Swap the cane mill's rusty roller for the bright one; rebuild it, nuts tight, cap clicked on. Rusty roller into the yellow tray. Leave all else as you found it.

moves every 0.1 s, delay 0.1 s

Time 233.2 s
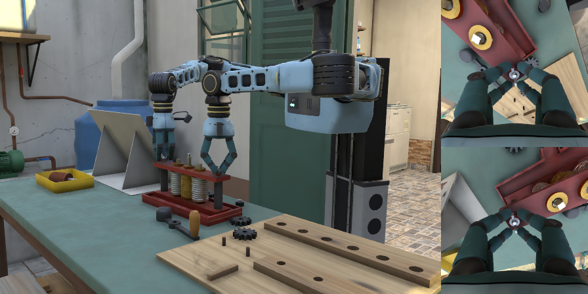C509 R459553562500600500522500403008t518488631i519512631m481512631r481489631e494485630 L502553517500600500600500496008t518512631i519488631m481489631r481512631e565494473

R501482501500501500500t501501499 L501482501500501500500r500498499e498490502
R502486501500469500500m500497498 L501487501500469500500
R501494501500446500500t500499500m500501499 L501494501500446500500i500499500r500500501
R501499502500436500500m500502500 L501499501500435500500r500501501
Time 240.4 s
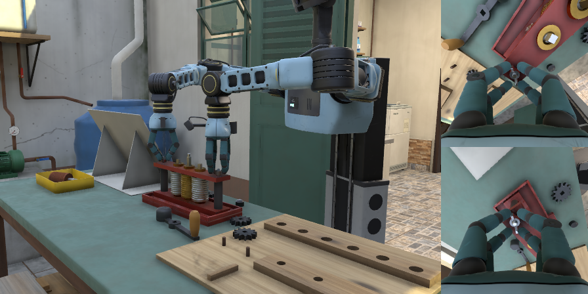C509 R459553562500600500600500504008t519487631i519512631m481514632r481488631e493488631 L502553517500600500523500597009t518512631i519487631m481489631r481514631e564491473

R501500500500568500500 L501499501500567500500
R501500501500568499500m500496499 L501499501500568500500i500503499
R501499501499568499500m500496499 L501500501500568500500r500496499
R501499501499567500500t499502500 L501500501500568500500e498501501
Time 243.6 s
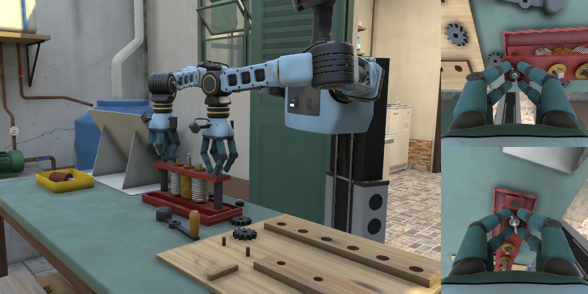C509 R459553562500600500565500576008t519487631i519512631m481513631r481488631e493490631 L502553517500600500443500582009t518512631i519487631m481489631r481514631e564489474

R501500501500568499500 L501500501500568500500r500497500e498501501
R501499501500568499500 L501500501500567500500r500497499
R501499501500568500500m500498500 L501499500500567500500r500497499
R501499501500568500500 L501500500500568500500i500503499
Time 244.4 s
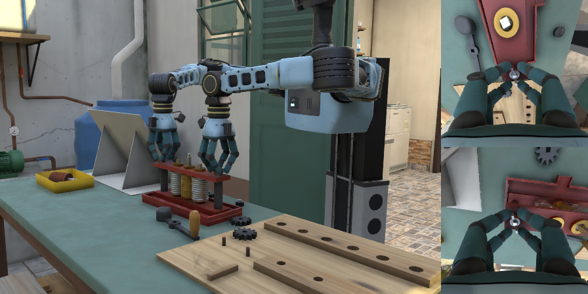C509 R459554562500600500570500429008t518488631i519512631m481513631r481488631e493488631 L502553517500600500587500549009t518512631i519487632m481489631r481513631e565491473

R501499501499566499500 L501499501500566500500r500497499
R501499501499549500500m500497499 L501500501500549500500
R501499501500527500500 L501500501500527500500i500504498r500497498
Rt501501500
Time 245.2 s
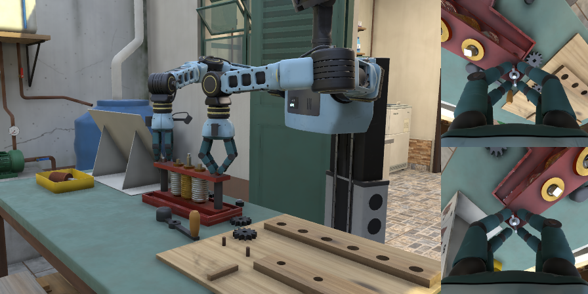C509 R459553562500600500503500400008t519488631i519512631m481512631r481488631e493486630 L502554517500600500597500477007t518512631i519489631m481489631r481511630e565491473

R501488501 L501487501
R501482501500493500500 L501481501500493500500
R501484501500473500500m500498500 L502485501500473500500i500501500r500499500
R502492501500451500500m500501501 L501492501500451500500i500499501r500501501e498495502
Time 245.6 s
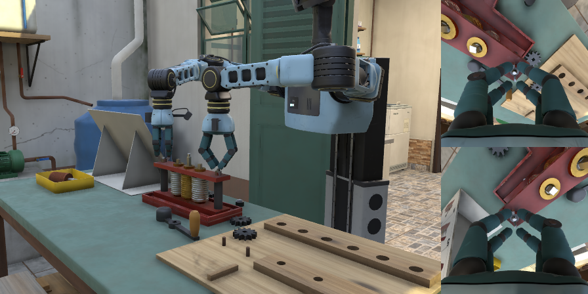C509 R459549562500600500508500400007t519489631i519512631m481510630r481488631e494484630 L502549517500600500598500481006t518512631i519490630m481489631r481511630e565490473

R501498501500438501500t500499500m500502501 L501498500500438500500i500498501e498495502
R501500501500434501500 L500499500500434500500
R501500501500433500500 L501500501500433500500
R501500502500432500500 L501499501500432500500
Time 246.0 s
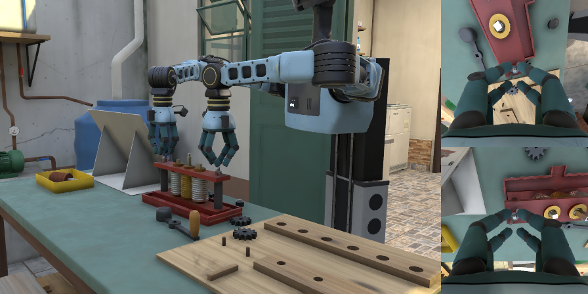C509 R459549562500600500573500431008t519488631i519512631m481511631r481488631e493485631 L502549517500600500585500552007t518512631i519489631m481489631r481512631e565488473

R501500501500432500500 L501499501500432500500
R501500501500433501500 L501499501500432500500e498496502
R501499501500433501500 L501500501500433500500
R501499501500433500500 L501500501499433500500
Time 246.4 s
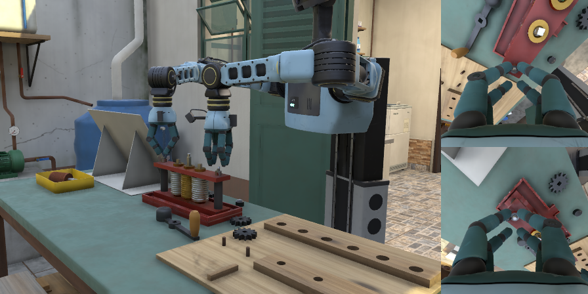C509 R459549562500600500600500507008t519488631i519512631m481511631r481488631e493487631 L502548517500600500519500598007t518512631i519488631m481489631r481512631e565488473

R501499501500432500500 L501500501499433500500
R501500501500432500500 L501499501500432500500e498496502
R501500501499432501500 L501499500500432500500
R501499501499433501500 L501499500500432500500
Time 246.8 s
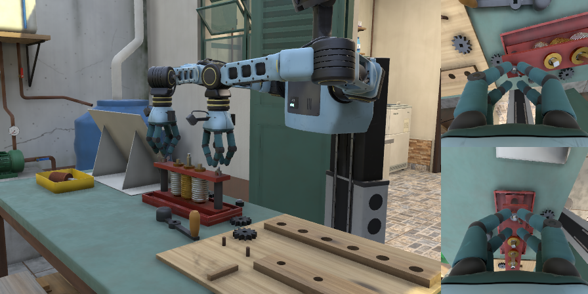C509 R459549562500600500562500579008t519488631i519512631m481511631r481488631e493488631 L502549517500600500440500580007t518512631i519488631m481489631r481512631e565486474

R502499501500433501500 L501500501500433500500
R502502501500440500500 L501502501500440500500
R502511501500460500500 L501511501499460500500
R501517501500488500500 L501517500499488500500e496503502
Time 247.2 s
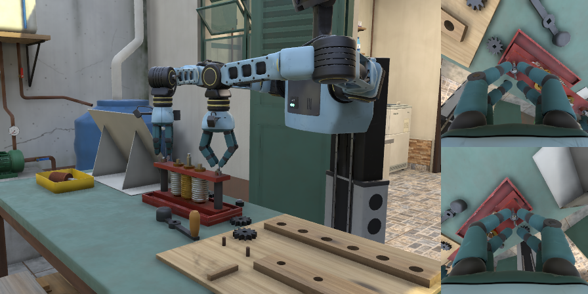C509 R459549562500600500489500599008t519488631i519512631m481511631r481488631e493490632 L502549517500600500401500515007t518512631i519488631m481489631r481512631e565486474

R500514501500522500500 L501514501500522500500
R500507501500548500500e501498497 L501507501500548500500
R501501501500563500500 L501501501500563500500
R502500501500567500500 L501499501500567500500
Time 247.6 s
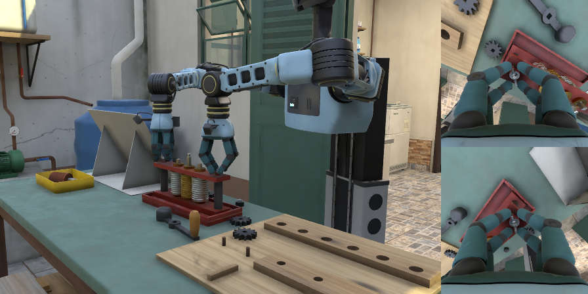C509 R459554562500600500517500599009t519487631i519512631m481512631r481488631e493492631 L502554517500600500409500542008t518512631i519488631m481489631r481513632e564487474

R502500501500567500500t500501500 L501499501500568500500r500499499
R501499501500567500500 L501500501500568500500e501502499
R501499501500568500500t500502500 L501500501500568500500
R501499501500568500500t500502499 L501499500500567500500r500498499
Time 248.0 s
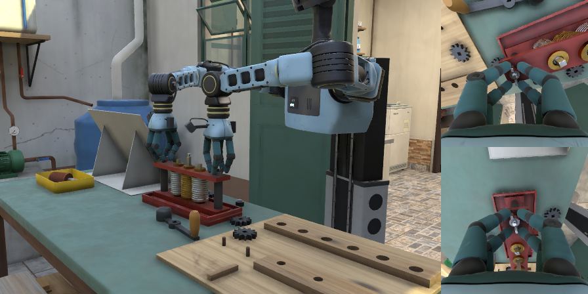C509 R459554562500600500584500555009t519487632i519512631m481513631r481488631e493490631 L502554517500600500470500595009t518512631i519487632m481489631r481514632e564488474

R501500501500568499500 L501499501500567500500r500497499
R501500500500567499500m500497500 L501499500500567500500i500502499e501501499
R501499500500567500500 L501500501500568500500
R501499501500568500500t500502500 L501500501500568500500i500503499r500496499
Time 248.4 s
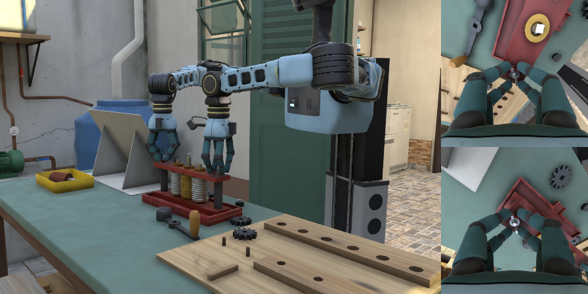C509 R459554562500600500597500475008t519488631i519512631m481513632r481488631e493489631 L502553517500600499549501587009t518512631i519487631m481489631r481514631e564489474

R501499501500568500500m500497499 L501500501500568500500
R501499501500568500500 L501499500500567500500
R501500501500567500500 L501499500500567499500i500503499r500497499e498502501
R501497501500561500500m500497498 L501496500500561499500i500503499
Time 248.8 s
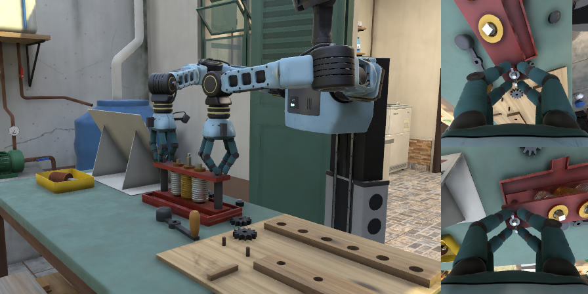C509 R459554562500600500547500412008t519488631i519512631m481513632r481488631e493488631 L502554517500600500598500522009t518512631i519487631m481489631r481512631e565490473

R501488501499540500500t499501499 L501488501500540500500
R501482501499512500500 L501482501500512500500i500504499
R501484501500477500500m500497499 L501485501500478500500
R502492502500452500500m500499500 L501492501500452500500i500501500r500499500e500494501
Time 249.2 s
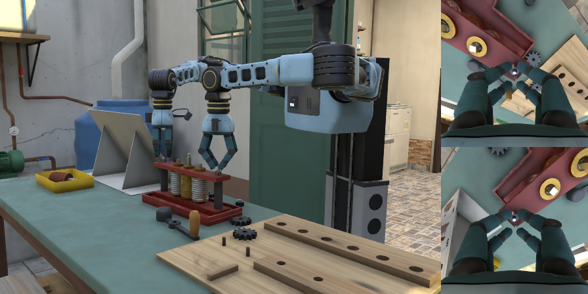C509 R459549562500600500514500401007t518489631i519512631m481510630r481488631e493485631 L502549517500600500599500487006t518512631i519490631m481489631r481510631e565489473

R501498501500438500500t501499501m500501501e500502497 L501498501500437500500i500499500r500501500e499495502
R500500501500434500500m500502501 L501500501500433500500i500498501
R500500501500433501500 L501500501500433500500
R501499501500432501500 L501500501500433500500i500499500r500501500
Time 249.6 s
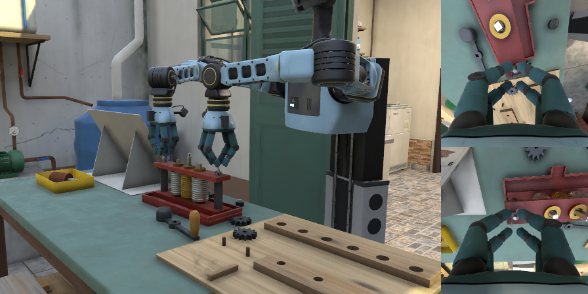C509 R459549562500600500573500431008t519488631i519512631m481511631r481488631e493486631 L502549517500600500585500552007t518512631i519489631m481489631r481511631e565487474

R502499501500432501500 L501499501500433500500e499496501
R502500501500432500500 L501499501500432500500
R501500501500433500500 L501499501500432500500
R501500501500433501500 L501499500499432500500
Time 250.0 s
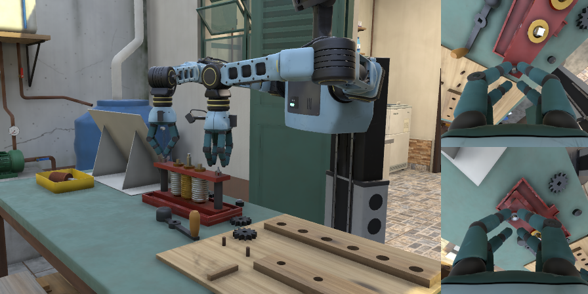C509 R459549562500600499600500508008t519488632i519512631m481512631r481488631e493487631 L502549517500600500519500598007t518512631i519488631m481489631r481512631e565486474

R501499501500433501500 L501499500499433500500e499495502
R501499501500432501500 L501499501499433500500
R501499501500432501500 L501500501500433501500
R501499501500432501500 L501499501500432501500
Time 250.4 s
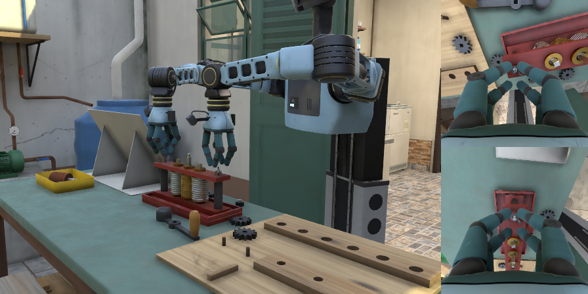C509 R459549562500600500562500579008t519488632i519512631m481512631r481488631e493489632 L502549517500600500441500580007t518512631i519488631m481489631r481512631e565485474

R501500501500433500500 L501500501500432500500
R502503501500440500500 L501502501500439500500e498496502
R501511500500460500500 L501511501500460500500
R501517501 L501517501
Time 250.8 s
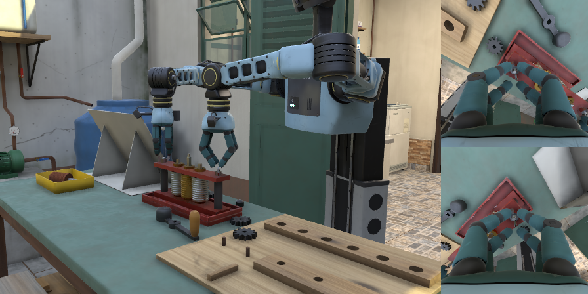C509 R459549562500600500489500599008t519488632i519512631m481512631r481488631e493490632 L502549517500600500401500515007t518512631i519488631m481489631r481512631e565484474

R501514501 L501514501
L501507501
hold
hold
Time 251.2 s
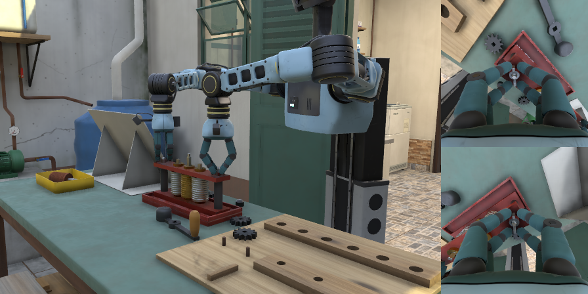C509 R459554562500600500480500598008t519488632i519512631m481512631r481488631e492492631 L502554517500600500400500506007t518512631i519488631m481489631r481512631e564485474

hold
R501500501500520500500t500506500i500495500m500495500r500505500 L501499500500521500500t500494499i500504500m500504500r500496500
R501500501500541500500 L501499500500541500500
R501500501500556500500t500501499i500495500m500495500r500505500 L501499501500556500500t500495500i500499500r500501500
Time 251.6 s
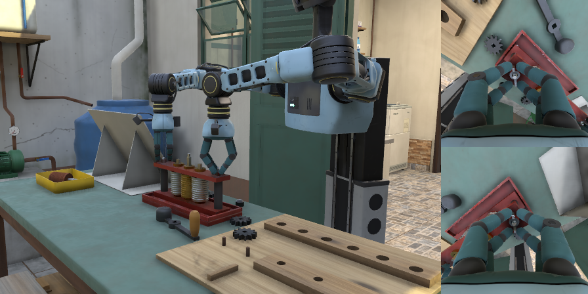C509 R459554562500600500492500600004t519490632i519510631m481510631r481490631e492492631 L502554517500600500402500519003t518508631i519489631m481490631r481512631e564485474

R501499501500560500500t500503498i500498499m500498499r500502499e501496498 L501500501500559500500t500501501i500499500m500504501r500501500
R501500501500560500500t500512494i500485492m500484492r500515492 L501500501500560500500t500501500m500504501
R501500501500560500500t500522489i500473483m500471482r500528482 L501500501500560500500t500495497i500510496m500506497r500490496
R501499501500561500500t500526484i500466475m500464473r500535474 L501499501500561500500t500484492i500525488m500519488r500475488e500500500
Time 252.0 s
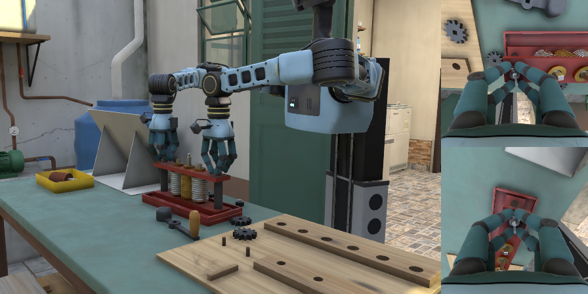C509 R459554562500600500560500580000t519492631i519507631m481508631r481493631e493491631 L502554517500600500439500579004t518507631i519488632m481495631r481513632e564487474

R501499501500561500500 L501499501500561500500t500478486i500535477m500529477r500464477
R501498501500561500500r500533475 L501499501500561500500t500477485i500536474m500531475r500464475
R501498501499560500500t499524486 L501498501500560500500t500478486
R501498501499560500500 L501498500500560500500
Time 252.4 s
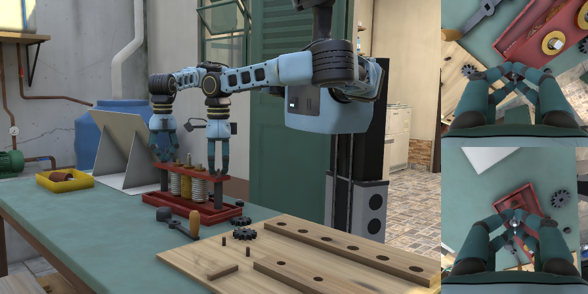C509 R459554562500600500598500518000t519493630i519507630m481508631r481494630e493490631 L502554517500600500509500600000t518504629i519490631m481496630r481510631e564487474

R501498501500560500500 L501498501500560500500m500530476
R501498501500560499500e501495495 L501498501500560500500e500499500
R501498501500561500500 L501498501500561500500
R501498501499561500500 L501498501500561500500
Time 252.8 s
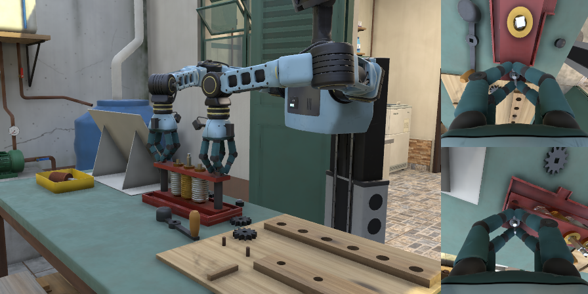C509 R459554562500600500585500447000t519493630i519506630m481508631r481494630e493489631 L502554517500600500573500568000t519504629i519490631m481496630r481510631e564489474

R501498501500559500500 L501498501500559500500
R500498501500550500500 L501498501500549500500
R500498501500538500500 L501498501500538500500
R500498501499523500500 L501498501500523500500
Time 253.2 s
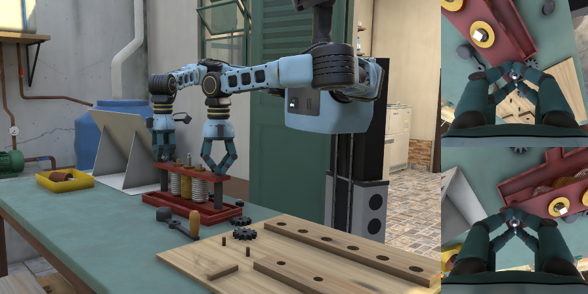C509 R459554562500600500534500406000t519492631i519506630m481508631r481495630e493488631 L502554517500600500600500508000t519503629i519490631m481497629r481510631e564489474

Ri500468476r500531477
L501498501t500481488i500537474m500529478
hold
hold
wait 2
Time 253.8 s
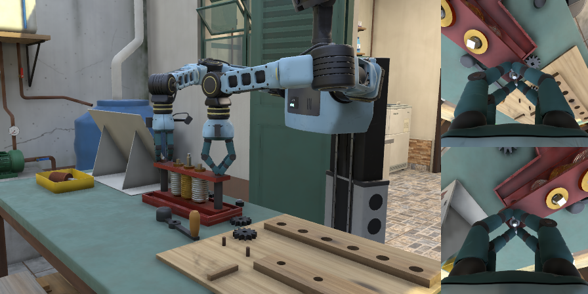C509 R459554562500600500521499402000t519492631i519505630m481509631r481496630e493488631 L502554517500600500600500495000t519503629i519489631m481497629r481510631e564490473

L501497501
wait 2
Rt500514494i500483491m500479489r500516491 Lt500490495i500521490m500516491r500480490
R500497501t500501500i500499500m500501500r500501500 L501496501t500499500i500499500m500499500r500499500
Rt500498500i500502500m500502500r500498500 Lt500502500i500498500m500498500r500502500
R500496501t500496500i500504500m500503500r500496500 L501495501500500500500t500504500i500496500m500496500r500504500
R501487501500498500500t500492499i500510499m500508499r500489500 L501488501500497500500t500513500i500491499m500488500r500509499
R501475502500493500500t500491499i500511500m500508499r500489500 L502480500500490500500t500526501i500479499m500475501r500522499
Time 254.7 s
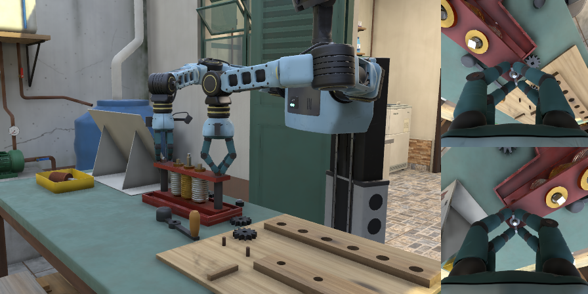C509 R459553562500600499520499402003t519488632i519508631m481513632r481493630e493487631 L502553517500600500600500494004t519505630i519486632m481494630r481514631e565489473

R502462505500481501500t500495499i500508500m500504499 L506478497500475500500t500527501i500479499m500473501r500522499e506489498
R502455509500467501500t500499500r500496501 L510482493500460500500i500486500r500514500e511490495
R503456515500458501500m500499500 L513489491500450500500i500494500e512494494
R502463520501454500500 L514494489500446500500e514496493
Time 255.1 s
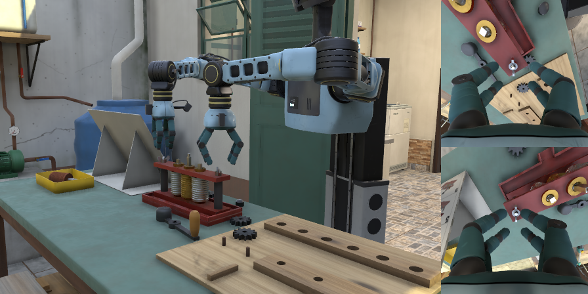C509 R459542564500600499539499408020t519481631i519518631m481519631r481483631e494483633 L503546516500600500598500520052t519533631i519466631m481469631r481534631e567486473

R502472525501453500500 L513498490500446500500m500498500
R502479529501453500500 L512500490500445500500
R503486532500453500500 L511502492500445500500
R503491534500453500500 L511503492500445500500
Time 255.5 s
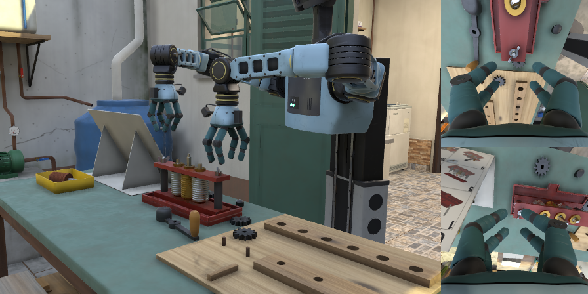C509 R459531571500600499583500444020t519482631i519518631m481518631r481482631e494479641 L507545512499600500565500576056t519536631i519464631m481465631r481536631e572485470

R503495536500453500500 L511504492500446500500
R503499536501453500500 L511504492500446499500e510498496
R503503537501453500500 L511505493500446499500
R503506538501453500500 L510505494500445500500
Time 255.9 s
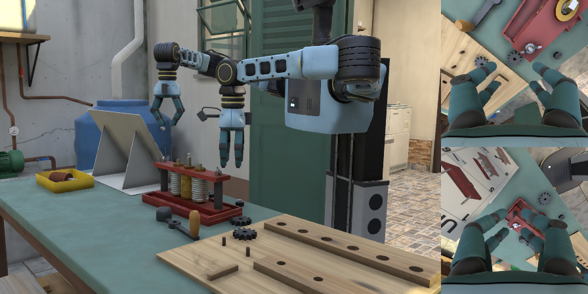C509 R460529584500600499600500499020t519482631i519518631m481518631r481482631e495480653 L511547508500600500503500600056t519536631i519464631m481465631r481536631e576486468

R503509540501455500500 L509506494500445500500
R504511539500458500500e509506532 L509507494500445500500
R504511534500467500500e509506528 L510508494500445500500
R503509527500477500500 L510509494500446500500
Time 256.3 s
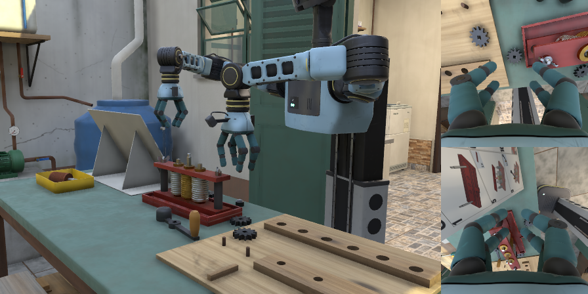C509 R461532597500600499586500552020t519482631i519518631m481518631r481482631e497483665 L514549506500600500440500580056t519536631i519464631m481465631r481536631e580486467

R502506516501488500500 L509509494500446500500
L509510494500446500500
L508512495500445499500e504501499
R501499500500500500500 L508513496500445499500
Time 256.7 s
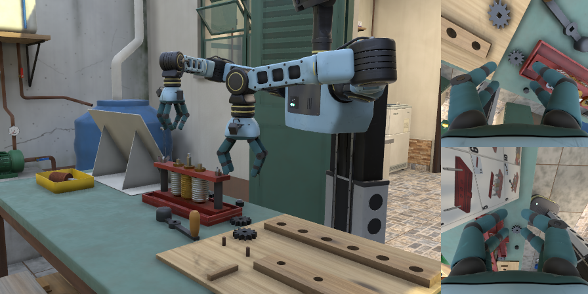C509 R461534604500600500573500569020t519482631i519518631m481518631r481482631e499484671 L517552504500600500403499525056t519536631i519464631m481465631r481536631e583488465

R501499500 L507514497500445500500
L507517499499447500500
L506526502500454500500
L503535506500464500500
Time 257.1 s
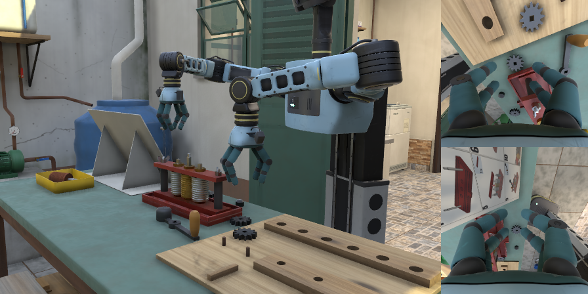C509 R461534604500600500573500569020t519482631i519518631m481518631r481482631e499484671 L520558503500600500409500459056t519536631i519464631m481465631r481536631e585489465

L497541512500478500500e480510505
L493541517e473509508
L492535516500497500500
L493527513
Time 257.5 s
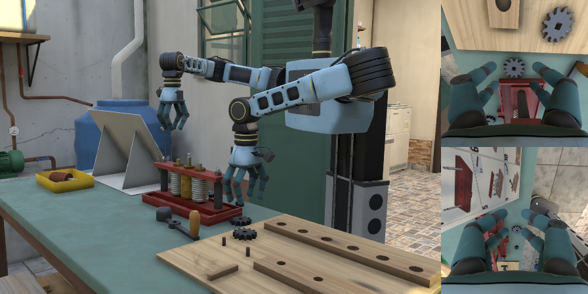C509 R461534604500600500573500569020t519482631i519518631m481518631r481482631e499484671 L519571506501600500427500432056t519536631i519464631m481465631r481536631e579492466

L496516508
hold
hold
hold
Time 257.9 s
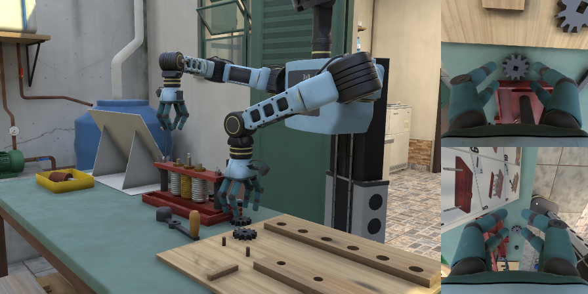C509 R461534604500600500573500569020t519482631i519518631m481518631r481482631e499485671 L517579509501600500427500431056t519536631i519464631m481465631r481536631e574495468

hold
hold
L501500500
L501501499
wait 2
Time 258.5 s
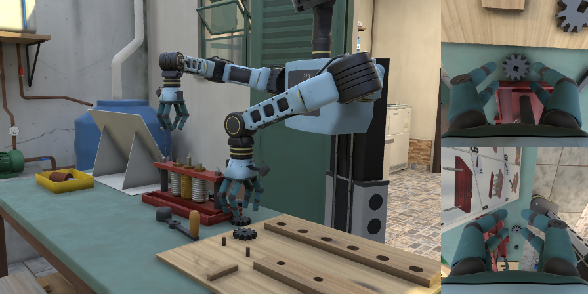C509 R461534604500600500573500569020t519482631i519518631m481518631r481482631e499485671 L517579509500600500427500431056t519536631i519464631m481465631r481536631e574495468

R501500500
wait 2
R501499500
L501500500
L501507499
L501515497
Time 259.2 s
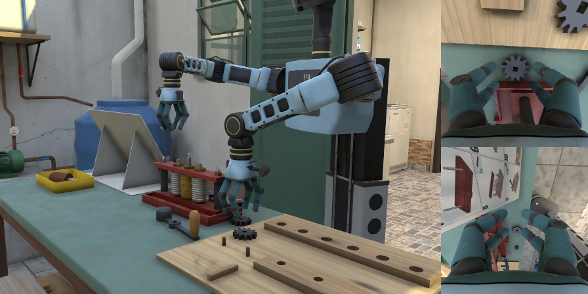C509 R461534604500600500573500569020t519482631i519518631m481518631r481482631e499485671 L517579509500600500427500431056t519536631i519464631m481465631r481536631e575495468

L501519498
L500517499
L501511500
hold
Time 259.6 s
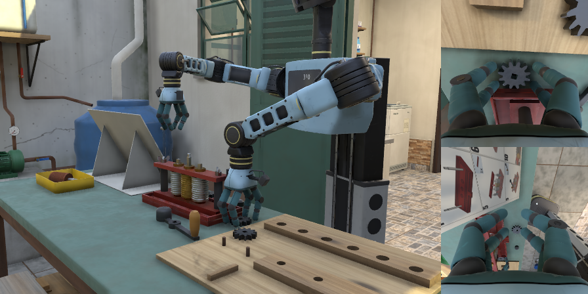C509 R461534604500600500573500569020t519482631i519518631m481518631r481482631e499485671 L517585508501600500427501431056t519536631i519464631m481465631r481536631e573497468

Lr500501500
L501501500500501500500
hold
hold
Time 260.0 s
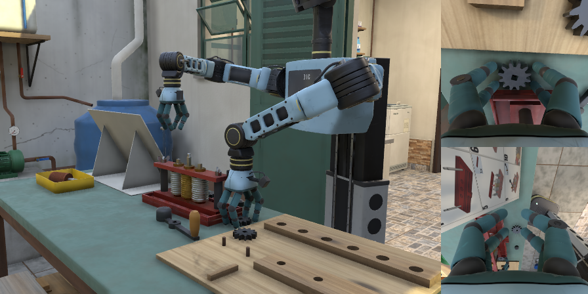C509 R461534604500600500573500569020t519482631i519518631m481518631r481482631e499485671 L517586508500600500427500432056t519536631i519464631m481465631r481536631e573498468

L501500500t500494500i500506500m500506500r500494500
L501499500t500488500i500512500m500512500r500488500
Lt500488500
Lt500497499i500506499m500506499r500494499
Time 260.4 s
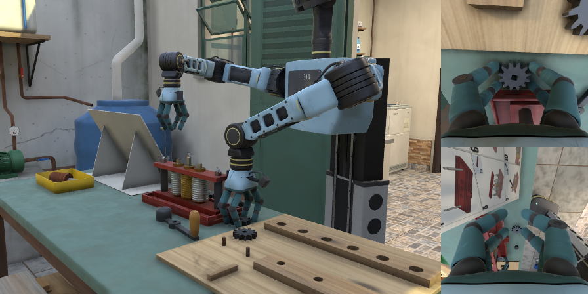C509 R461535604500600500573500569020t519482631i519518631m481518631r481482631e499485671 L517586508500600500427500432041t519528631i519471631m481471631r481530631e573498468

Lt500493498i500514497m500513497r500487497
Lt500486496i500523493m500522493r500479493
Lt500490498i500516496m500515496r500485496
Lr500485496
hold
L500497500
L501484500500499501500
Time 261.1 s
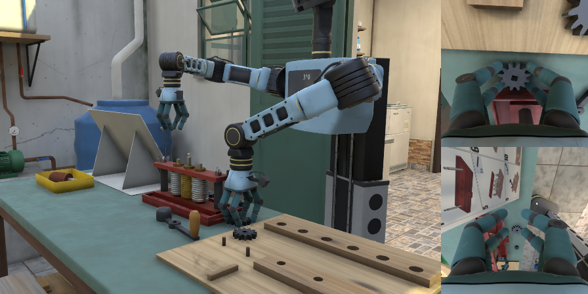C509 R461534604500600500573500569020t519482631i519518631m481518631r481482631e499485671 L517586508500600500427500432036t519526630i519473631m481475631r481527630e573498468

L501469500500498501500
L502453500500497500500
L502443499500496500500t500490497i500517495m500515495r500484496e511478497
L501436498500495500500t500488497i500519494m500518494r500482495
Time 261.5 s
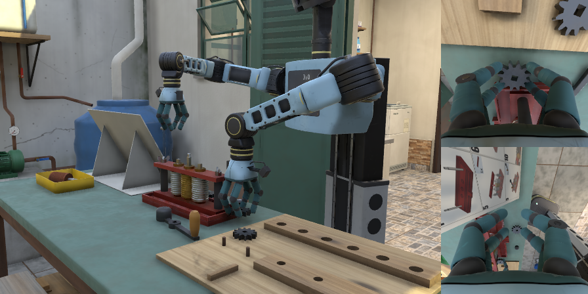C509 R461534604500600500573500569020t519482631i519518631m481518631r481482631e499485671 L517577508500600500428500430036t519526630i519473631m481475631r481527630e576495467

L500435499500494500500t500487496i500522493m500520493r500479494
L496436502500493499500t500486496i500523492m500521493r500478493
L489439507500492499500
L477450518500492499500r500480493
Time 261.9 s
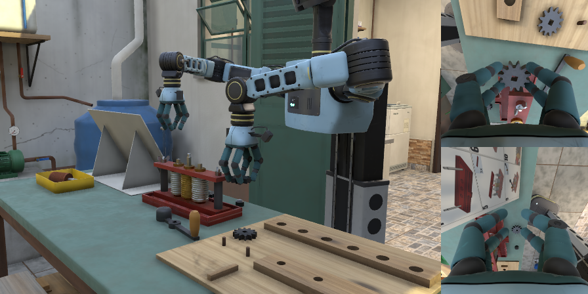C509 R461534604500600500573500569020t519482631i519518631m481518631r481482631e499484671 L516555507499600500433499426034t519525630i519475631m481475631r481525630e580487466

L466465529500492500500e460480522
L458481538500493500500
L454490542500493500500
L454498544500493500500
